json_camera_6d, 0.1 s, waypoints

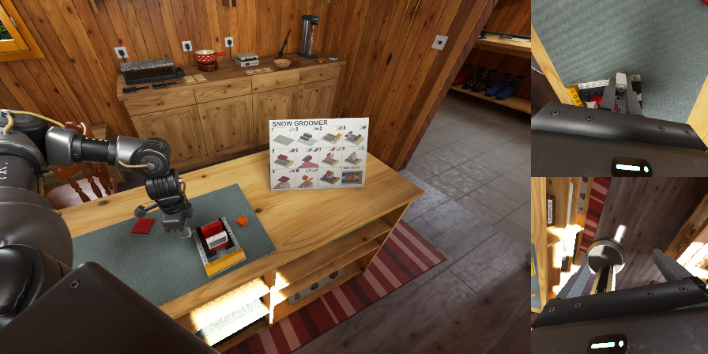R 462 140 307, 0 74 67, 88 31 -35, 110. L -261 173 703, 1 74 67, -12 -66 74, 14. Base. Head 28 42. Camera 690, 0 -74 -67
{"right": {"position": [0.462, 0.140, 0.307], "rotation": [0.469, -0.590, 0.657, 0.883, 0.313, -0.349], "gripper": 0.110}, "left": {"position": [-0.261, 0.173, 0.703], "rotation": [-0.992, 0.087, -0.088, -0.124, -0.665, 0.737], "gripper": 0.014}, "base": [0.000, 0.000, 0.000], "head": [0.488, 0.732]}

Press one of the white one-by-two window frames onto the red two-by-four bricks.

{"right": {"position": [0.463, 0.141, 0.307], "rotation": [0.469, -0.590, 0.657, 0.883, 0.314, -0.348], "gripper": 0.110}, "left": {"position": [-0.225, 0.145, 0.682], "rotation": [-0.970, -0.166, 0.180, 0.245, -0.650, 0.719], "gripper": 0.007}, "base": [0.000, 0.000, 0.000], "head": [0.486, 0.732]}
